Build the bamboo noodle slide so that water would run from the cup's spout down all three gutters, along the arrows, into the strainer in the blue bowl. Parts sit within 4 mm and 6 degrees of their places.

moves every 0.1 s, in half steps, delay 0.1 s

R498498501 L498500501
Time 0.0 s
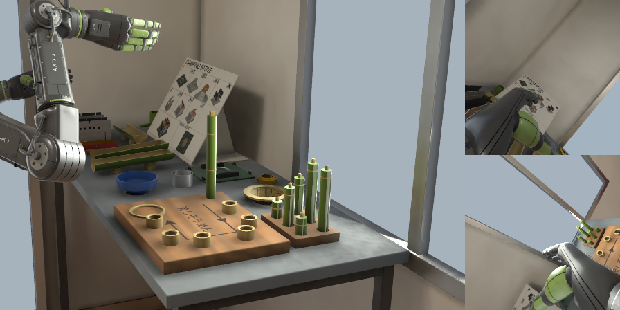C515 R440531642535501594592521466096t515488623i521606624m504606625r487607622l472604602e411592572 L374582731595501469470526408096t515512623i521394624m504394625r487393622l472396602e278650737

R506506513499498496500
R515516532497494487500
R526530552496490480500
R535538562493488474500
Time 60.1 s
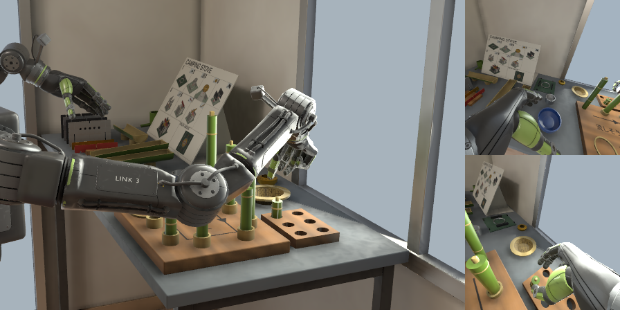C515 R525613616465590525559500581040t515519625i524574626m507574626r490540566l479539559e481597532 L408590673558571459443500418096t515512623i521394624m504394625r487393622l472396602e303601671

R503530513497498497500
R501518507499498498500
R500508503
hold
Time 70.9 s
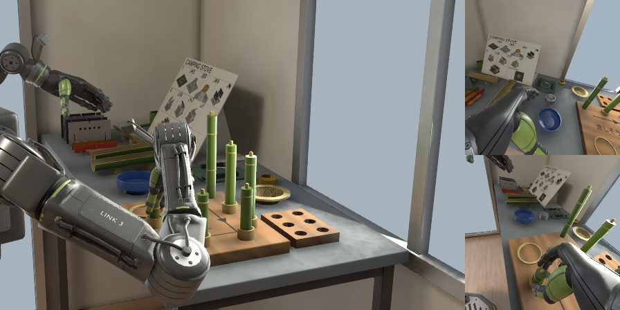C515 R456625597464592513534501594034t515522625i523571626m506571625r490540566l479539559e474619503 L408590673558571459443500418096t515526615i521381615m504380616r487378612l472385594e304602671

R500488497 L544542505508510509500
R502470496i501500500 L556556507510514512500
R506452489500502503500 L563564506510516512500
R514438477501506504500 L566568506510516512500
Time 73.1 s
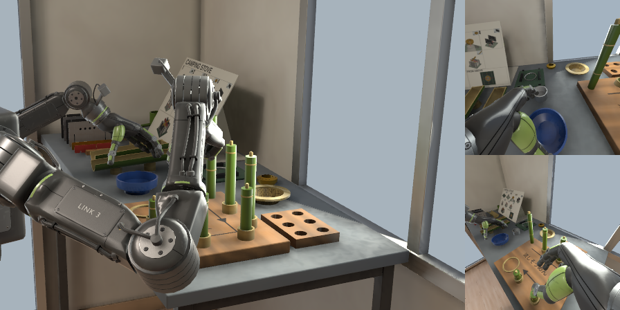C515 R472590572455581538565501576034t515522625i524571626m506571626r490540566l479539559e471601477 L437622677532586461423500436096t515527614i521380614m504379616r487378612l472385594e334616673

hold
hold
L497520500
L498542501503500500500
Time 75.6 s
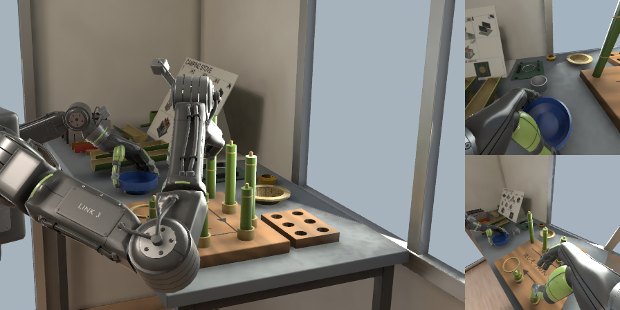C515 R472590572455581538565500576034t515522625i524571626m506571626r490540566l479539559e471601478 L437636677532587463423501436096t515513622i521392623m504397625r487399621l472399604e331621670

L499496498m501508500
L500482494
L502464487
L507448468
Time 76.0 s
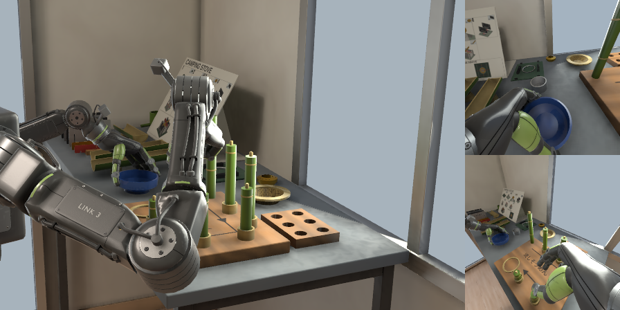C515 R472591572455581538565501576034t515522625i524571626m506571626r490540566l479539559e471601478 L437634676532587462423500436096t515512622i521391623m504397625r487401621l472401605e331621670

L510440447
L514440427
L518444413501502502500
L521456405
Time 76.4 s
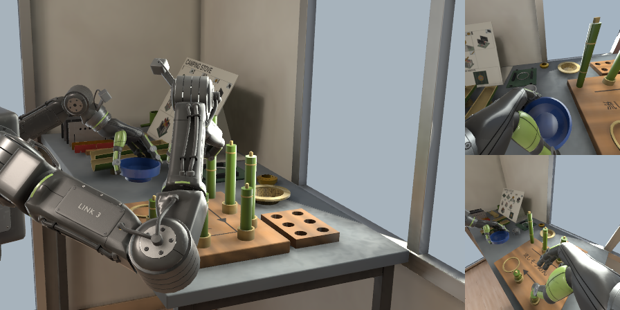C515 R472591572455581538565501576034t515522625i524571626m506571626r490540566l479539559e471601478 L440622663532587462423500436096t515512622i521391623m504396625r487401621l472401605e337618672

L521466402501500502500r500505501
L520480398
L522492397
L518506405
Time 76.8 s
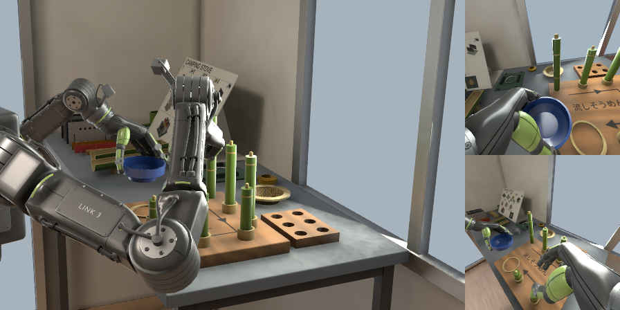C515 R472591572455581538565501576034t515522625i524571626m506571626r490540566l479539559e471601478 L445617641531588463423500436096t515512622i521391623m504396625r487402622l472401605e351618670

L516512417503500500500
L512514431
L508512445
L505512464
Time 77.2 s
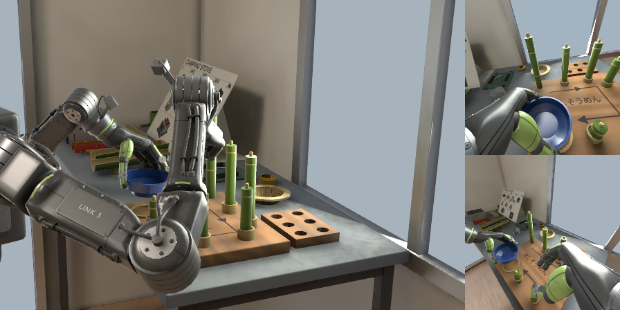C515 R472591572455581538565500576034t515522625i524571626m506571626r490540566l479539559e471601478 L449620624531588464423501436096t515511622i521390623m504396625r487402622l472401605e363620664

L503510479t498478503i499519506
L499506490t497480502r501504500
L499502496
Lt498478502i499522506m501510501
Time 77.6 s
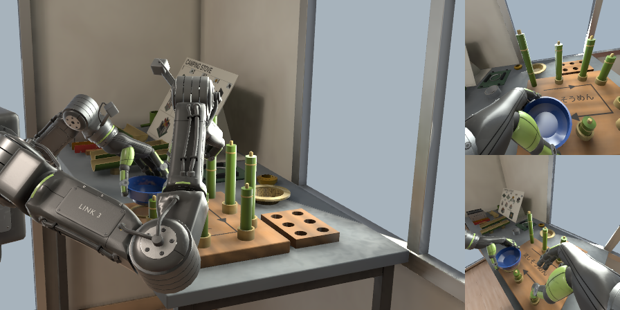C515 R472591572455581538565500576034t515522625i524571626m506571626r490540566l479539559e471601478 L450622620530588464423500436096t515512623i522389622m504395625r487401622l472401605e366622662

L497498500
L497498500
Lt497478502i498521506m501512501r501505501
hold
hold
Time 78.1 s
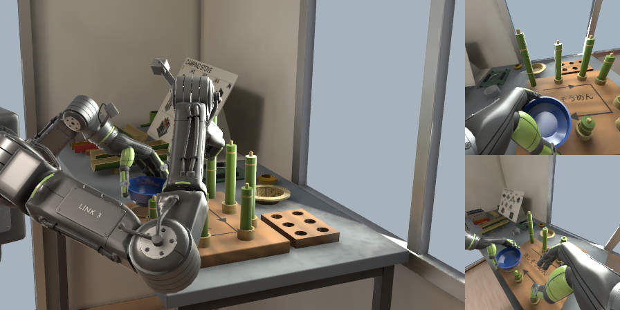C515 R472591572455581538565500576034t515522625i524571626m506571626r490540566l479539559e471601478 L450622620530588464423500436096t515512623i522389622m504395625r487401621l472401605e366623661

L496502501496500495500
L493508501493500492500t498479502i498522506
L491512502492500491500e469516503
L493510501492500491500
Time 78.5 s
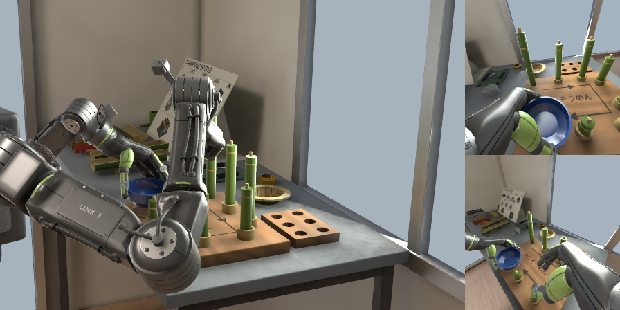C515 R472591572455581538565500576034t515522625i524571626m506571626r490540566l479539559e471601478 L450623620533586462423501436096t515512623i522389622m504395625r487400621l472401605e364625661

L494512500
L497512500
L497510500
L498508501
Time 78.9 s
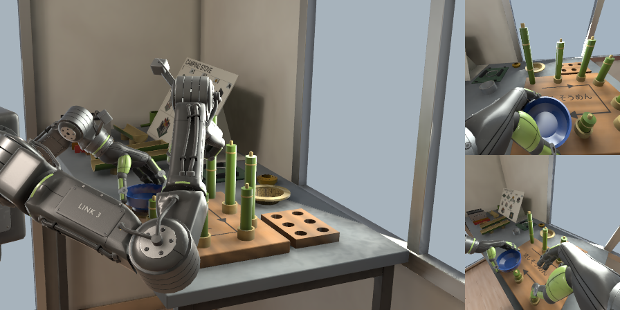C515 R472591572455581538565500576034t515522625i524571626m506571626r490540566l479539559e471601478 L449626619536584459423502436096t515512623i522389622m504395625r487400621l472401605e359627661

L498506501499500498500
L497504500
L497504500
hold
